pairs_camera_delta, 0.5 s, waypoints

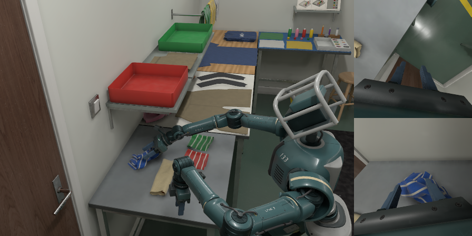R -168 185 1725, -83 53 19, -12 -50 86, 64. L 10 353 1280, -6 87 49, 20 49 -85, 39. Base. Camera 1095, -3 -86 -51

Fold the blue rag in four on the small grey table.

R: position x=-7 y=+6 z=+3 rotation rx=+0.0 ry=-0.2 rz=+0.2 grip=-3 | L: position x=+0 y=+0 z=+0 | base forward=+0 left=+0 turn_left=+0.0
